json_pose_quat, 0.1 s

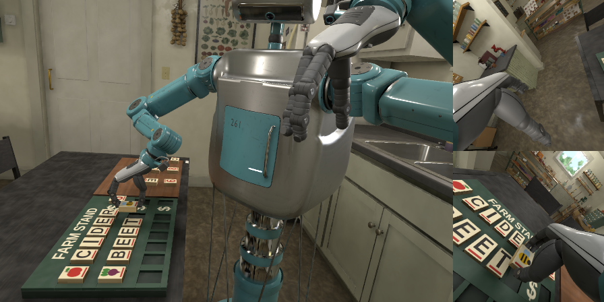R 361 -238 832, 0 0 -100, 80 -59 0, 46, tips 16 15 124, 20 75 125, 4 76 125. L 387 339 1183, 0 0 -100, -100 0 0, 96, tips 15 12 123, 21 -106 124, 4 -106 125. Base. Camera 709 509 1234, -68 -69 -27, -73 68 9
{"right": {"position": [0.361, -0.238, 0.832], "rotation": [0.000, 0.893, 0.451, 0.000], "gripper": 0.046, "thumb": [0.016, 0.015, 0.124], "index": [0.020, 0.075, 0.125], "middle": [0.004, 0.076, 0.125]}, "left": {"position": [0.387, 0.339, 1.183], "rotation": [0.000, -0.707, 0.707, 0.001], "gripper": 0.096, "thumb": [0.015, 0.012, 0.123], "index": [0.021, -0.106, 0.124], "middle": [0.004, -0.106, 0.125]}, "base": [0.000, 0.000, 0.000]}

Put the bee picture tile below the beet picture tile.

{"right": {"position": [0.381, -0.171, 0.832], "rotation": [-0.001, 0.892, 0.452, 0.001], "gripper": 0.031, "thumb": [0.017, 0.024, 0.123], "index": [0.020, 0.070, 0.124], "middle": [0.004, 0.072, 0.124]}, "left": {"rotation": [0.000, -0.707, 0.707, 0.000]}}
